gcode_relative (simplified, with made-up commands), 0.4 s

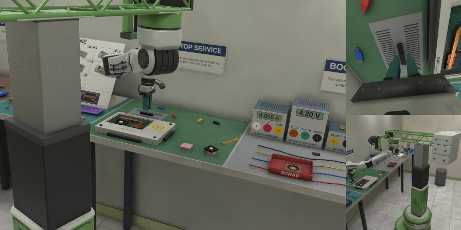R 761 432 47, 0 0 -100, -96 -29 0, 21. Base. Camera -597 -801 696, 74 58 -35, 63 -77 6

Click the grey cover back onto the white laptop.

G91 G1 X3.2 Y1.5 Z-10.5
